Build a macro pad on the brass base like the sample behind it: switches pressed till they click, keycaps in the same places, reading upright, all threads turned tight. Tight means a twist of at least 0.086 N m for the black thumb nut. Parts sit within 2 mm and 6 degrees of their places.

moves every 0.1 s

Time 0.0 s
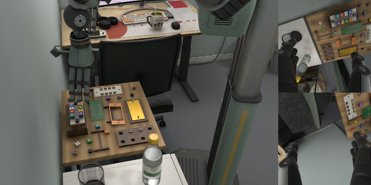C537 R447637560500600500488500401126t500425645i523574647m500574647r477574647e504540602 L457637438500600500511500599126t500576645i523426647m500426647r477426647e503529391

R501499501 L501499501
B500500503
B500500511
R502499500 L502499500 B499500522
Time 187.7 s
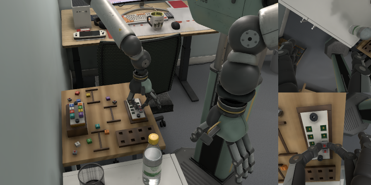C537 R503697482500600500597500523010t500486644i523583643m500513647r477582643e456589527 L551637364500600501434500575126t500576645i523426647m500426647r477426647e616528366

hold
Rt500504499m500492497
hold
Rt500503499m500494497
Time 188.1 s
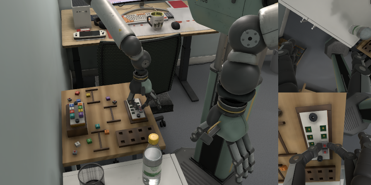C537 R503697482500600500597500523009t500486644i523583643m500513647r477582643e456589527 L551637364500600501434500575126t500576645i523426647m500426647r477426647e616528366

Rt500501499m500498499
Rt500499500m500501500
hold
Rt500498500
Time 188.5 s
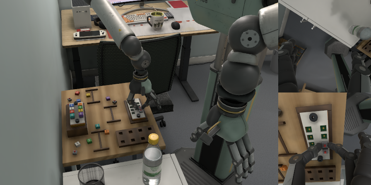C537 R503697482500600500597500523012t500485644i523583643m500515647r477582643e456589527 L551637364500600501434500575126t500576645i523426647m500426647r477426647e616528366

Rt500498500m500501500
Rt500496500m500502500
Rm500503500
Rt500496500m500502500
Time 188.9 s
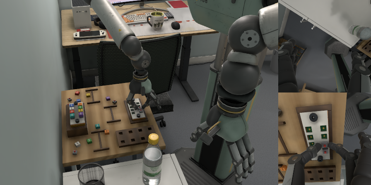C537 R503697482500600500597500523016t500483644i523583643m500516647r477582643e456589527 L551637364500600501434500575126t500576645i523426647m500426647r477426647e616528366

Rm500501500
hold
hold
R501490501
R501482503t500500501
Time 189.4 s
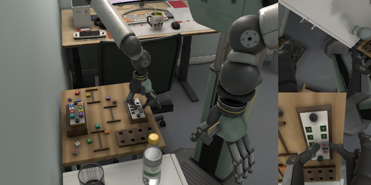C537 R503696482500600500597500523019t500480644i523583643m500517647r477582643e456589527 L551637364500600501434500575126t500576645i523426647m500426647r477426647e616528366

R499483513500501500500t500501501i500509495r500509495
R497491527500503500500i500514491r500513492
R494497539500507500500i500515490r500516489
R493501545500511500500i500512492r500512491
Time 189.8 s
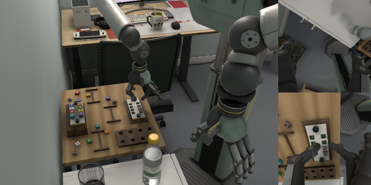C537 R501691492500600500598501518018t500481645i523594636m500517647r477594637e455585539 L551637364500600501434500575126t500576645i523426647m500426647r477426647e616528366

R493503548500512500500i500508494r500508493
R493504548500511500500e510491557
R493504548500510500500r500502498e514487558
R493503545500510500500i500501499r500504496
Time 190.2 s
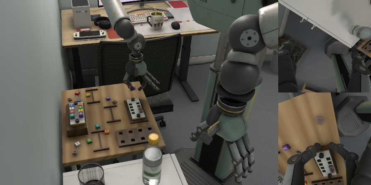C537 R498693512500600500600500501018t500481645i523602630m500517647r477598633e459582564 L551637364500600501434500575126t500576645i523426647m500426647r477426647e616528366

R495502538500508500500r500504496
R497502529500506500500t500499500
R498501516r500504496
Ri500502498r500504496
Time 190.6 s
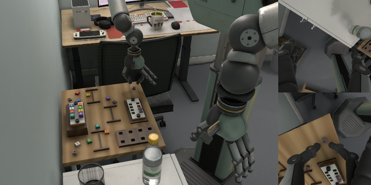C537 R496694525500600500600500492019t500481645i523601631m500517647r477598633e466578580 L551637364500600501434500575126t500576645i523426647m500426647r477426647e616528366

hold
R501499499500500500500
Rr500504496
hold
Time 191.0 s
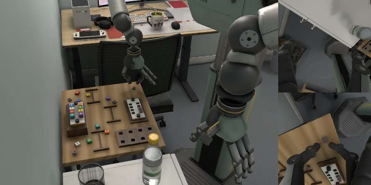C537 R496693525500600500600500492019t500480645i523601631m500517647r477598633e466578580 L551637364500600501434500575126t500576645i523426647m500426647r477426647e616528366

hold
R502499501
Rr500504496
R501500500
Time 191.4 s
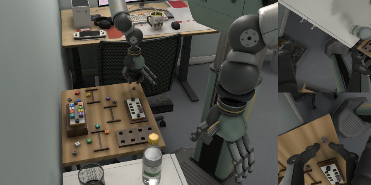C537 R496693525500600500600500492019t500480645i523601631m500517647r477598633e466578580 L551637364500600501434500575126t500576645i523426647m500426647r477426647e616528366

Rr500506494
hold
R501503500t500497500m500504500
R500510498500499500500r500504496
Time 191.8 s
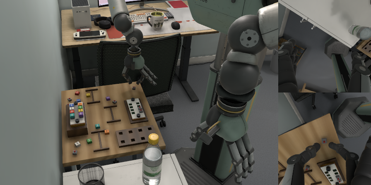C537 R496694525500600500600500492020t500480645i523601631m500518647r477599632e465578579 L551637364500600501434500575126t500576645i523426647m500426647r477426647e616528366

R500515498
R501515498e499511496
R501511499
R501507500
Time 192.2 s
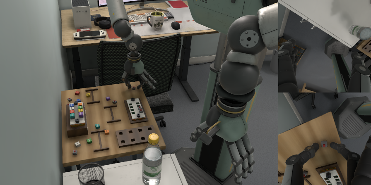C537 R496700524500600500600500493026t500478645i523601631m500521647r477598633e465582577 L551637364500600501434500575126t500576645i523426647m500426647r477426647e616528366

R500504501r500504496
hold
hold
hold
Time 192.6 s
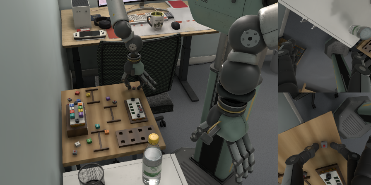C537 R496701524500600500600500493026t500478645i523601631m500521646r477598633e465582577 L551637364500600501434500575126t500576645i523426647m500426647r477426647e616528366

Rr500504496
R501500502t500503500i500502498m500497500
R501498502t500505500m500495500
R501498502
R501498501t500505500i500502498m500495500
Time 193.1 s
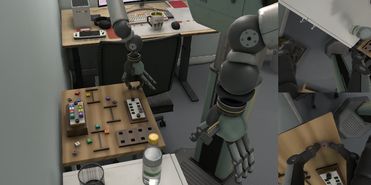C537 R496701524500600500600500493019t500481645i523601631m500517646r477598633e465582577 L551637364500600501434500575126t500576645i523426647m500426647r477426647e616528366

Rt500505500m500495500
Rm500495500
Rt500505500m500495500
Rt500502499i500502498m500497498
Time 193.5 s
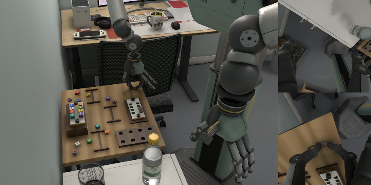C537 R496700524500600500600500493011t500485645i523600631m500514647r477598633e465582577 L551637364500600501434500575126t500576645i523426647m500426647r477426647e616528366

Rt500505498i500499500m500492496r500502498
Ri500496503r500498501
Rt500506498i500495504m500491497r500497503
Ri500497502m500492498r500497502
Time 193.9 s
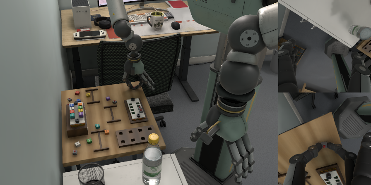C537 R496700524500600500600500493010t500485645i523593637m500513646r477594637e465582577 L551637364500600501434500575126t500576645i523426647m500426647r477426647e616528366

Ri500499501r500499501
R501495501t500505498r500498501
R501486501i500501499m500492497r500496502
R502482492500498500500
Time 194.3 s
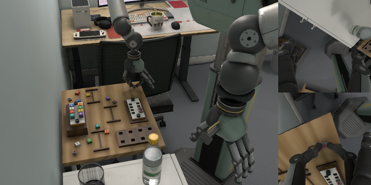C537 R496697524500600500600500493010t500485645i523591639m500513647r477590639e466581578 L551637364500600501434500575126t500576645i523426647m500426647r477426647e616528366

R504484478500496500500r500495503
R507489464500493500500i500497502r500494503
R508494453500488500500
R509497448500486500500i500496502r500495502e480512432
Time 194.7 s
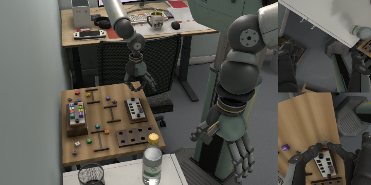C537 R499693507500600500600500507010t500485645i523589640m500513647r477584642e459584564 L551637364500600501434500575126t500576645i523426647m500426647r477426647e616528366

R510497448501487500500
R509496454501489500500
R508497462500491500500i500496502
R505498476499494501500
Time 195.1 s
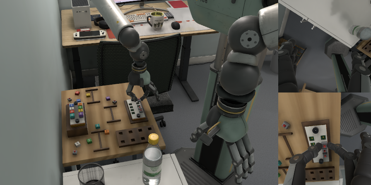C537 R502692488500600500598500522010t500485645i523585641m500513647r477582643e455588538 L551637364500600501434500575126t500576645i523426647m500426647r477426647e616528366

hold
R501499499500499500500
R500500501
R500500501
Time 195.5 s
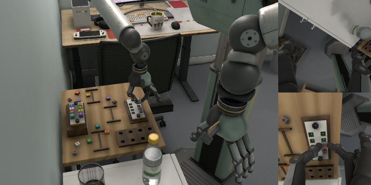C537 R502692487500600500597500524010t500485645i523583643m500513647r477582643e455588534 L551637364500600501434500575126t500576645i523426647m500426647r477426647e616528366

R500503501
R499508500
R498510500499500500500
R499509501
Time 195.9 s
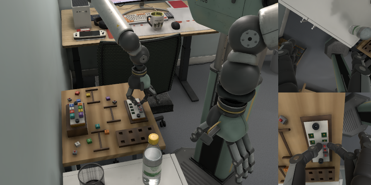C537 R502695487500600500597500524010t500485645i523583643m500513647r477582643e456590535 L551637364500600501434500575126t500576645i523426647m500426647r477426647e616528366

R500508501
R501505501
R501503500
hold
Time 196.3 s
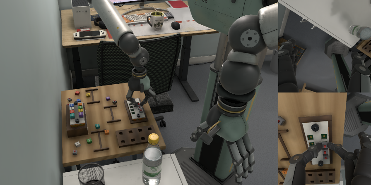C537 R502697487500600500597500524010t500486644i523583643m500513647r477582643e456591535 L551637364500600501434500575126t500576645i523426647m500426647r477426647e616528366

hold
Rt500503499m500493498
Rt500501500m500498499
Rt500499500m500501500
hold
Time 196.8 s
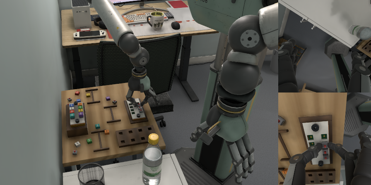C537 R502697487500600499597500524011t500486644i523583643m500514647r477582643e456591535 L551637364500600501434500575126t500576645i523426647m500426647r477426647e616528366

Rt500498500
Rm500501500
Rt500496501m500502500
Rt500495501m500503500
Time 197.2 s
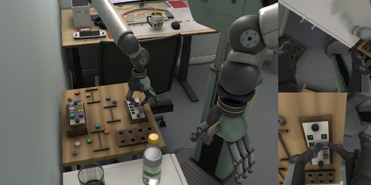C537 R502697487500600499597500524013t500486644i523583643m500516647r477582643e456591535 L551637364500600501434500575126t500576645i523426647m500426647r477426647e616528366

Rt500494501m500502500
Rm500501500
Rt500495502
Rt500495502
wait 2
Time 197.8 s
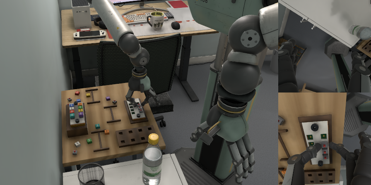C537 R502697487500600499597500524017t500483644i523583643m500518647r477582643e456591535 L551637364500600501434500575126t500576645i523426647m500426647r477426647e616528366

R500492501t500495502
R497483501
R483484502t500499500i500508495r500509495
R468489503t500502500i500513492r500512493
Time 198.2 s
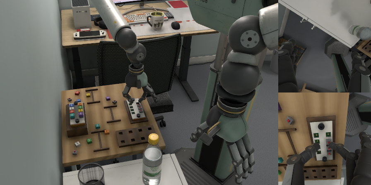C537 R497692487500600500597500524021t500479645i523586641m500518647r477586641e455588538 L551637364500600501434500575126t500576645i523426647m500426647r477426647e616528366

R455495504t500502499i500513491r500512493
R447500504i500511492r500510493e499485522
R444502505i500508494r500508494e499485519
R445501504500499500500i500506495r500507495
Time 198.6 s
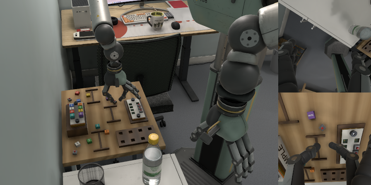C537 R474692489500600500597500524019t500481645i523601631m500518647r477598633e454581548 L551637364500600501434500575126t500576645i523426647m500426647r477426647e616528366

R445501503r500505496
R446501504r500503497
R445501504
R447501504i500502498
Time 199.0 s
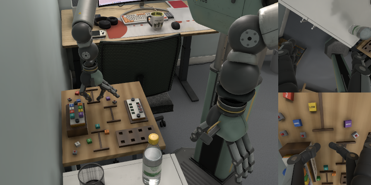C537 R449693490500600500597500525019t500481645i523598633m500518647r477602629e454578551 L551637364500600501434500575126t500576645i523426647m500426647r477426647e616528366

R455501503
R465500502
R481500502i500503498
R495499501
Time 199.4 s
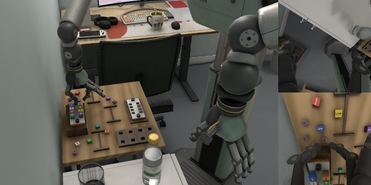C537 R437694491500600500597500525019t500481645i523599633m500518647r477602629e454578549 L550637364500600501434500575126t500576645i523426647m500426647r477426647e616528366

Ri500504496
Ri500503497
R501501501t500498500m500501499
R501507501t500496500m500503499
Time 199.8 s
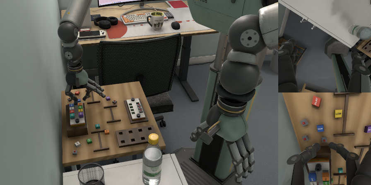C537 R437694491500600500597500525020t500480645i523602630m500518647r477602629e454578549 L551637364500600501434500575126t500576645i523426647m500426647r477426647e616528366

R501514500500501500500m500503500
R501515500
R501513500
R502509501m500501500
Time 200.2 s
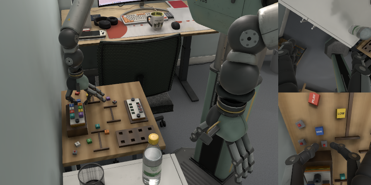C537 R437701491500600500597500524026t500477645i523602629m500520647r477602629e454581546 L551637364500600501434500575126t500576645i523426647m500426647r477426647e616528366

R501505501
R501502501e499499495
hold
hold
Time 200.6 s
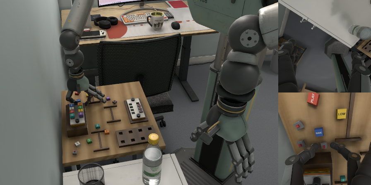C537 R437701491500600500597500524026t500477645i523602629m500521646r477602629e454581546 L551637364500600501434500575126t500576645i523426647m500426647r477426647e616528366

hold
R501499500t500503500m500497500
R501498499t500504500m500495500
Rt500504500
Rt500504500m500495500
Rt500504500m500495500
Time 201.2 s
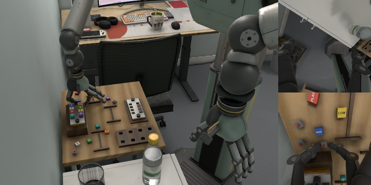C537 R437701490500600500597500524018t500481645i523602629m500516646r477602629e454581545 L551637364500600501434500575126t500576645i523426647m500426647r477426647e616528366

Rt500504500m500495500
Rt500504500m500495500
Rt500501500m500498499
Rt500503499i500497502m500493497r500499501
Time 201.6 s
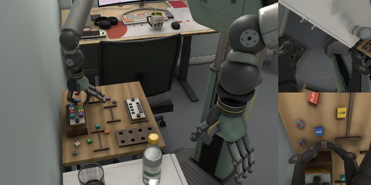C537 R437701490500600500597500524012t500483645i523602629m500513647r477602629e454581545 L551637364500600501434500575126t500576645i523426647m500426647r477426647e616528366

Rt500504498i500494505m500492496r500497503
Rt500506498i500494505m500491497r500495504
Ri500494505m500492497r500494505
R501498501i500494505r500494505
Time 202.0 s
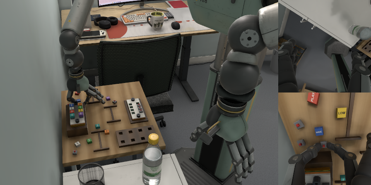C537 R437701490500600500597500524011t500484645i523595635m500512646r477597633e454581545 L551637364500600501434500575126t500576645i523426647m500426647r477426647e616528366

R501490501i500493505r500494505
R503482500i500493504r500493505
R517482500i500494504r500493504
R533487501i500494503r500493504
